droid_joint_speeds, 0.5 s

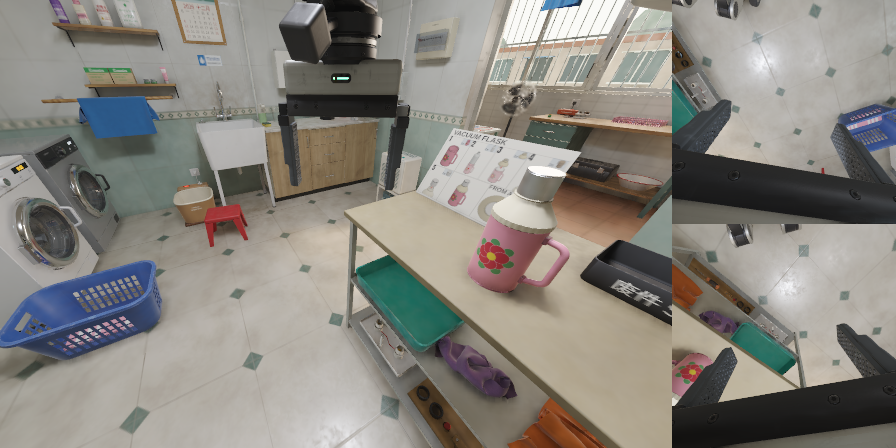R joints 130 4 -99 72 -50 98 -112, 402 32 337, 0 0 -100, 0 100 0, 110. L joints 7 139 2 80 137 -106 -5, 311 458 416, 0 0 -100, 0 100 0, 110. Torso joints 351. Base. Head 6 33. Camera 128 9 444, 83 9 -55, 11 -99 0

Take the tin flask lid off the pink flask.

[0.01, 0.01, 0.00, 0.01, 0.00, 0.00, 0.01, 0.00, 0.02, 0.00, 0.00, 0.01, 0.00, 0.00, 0.00, 0.00, 0.000, 0.254, 0.000, 0.002, 0.00, 0.00]
